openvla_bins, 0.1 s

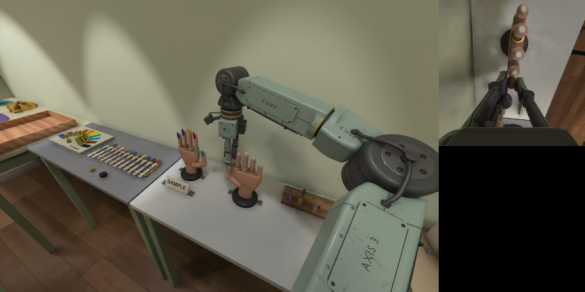R 34 34 582, 0 84 54, -33 51 -79, 17. Base. Camera 1319, 0 -84 -54

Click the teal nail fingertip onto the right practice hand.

128 130 129 128 128 128 0 128 128 128
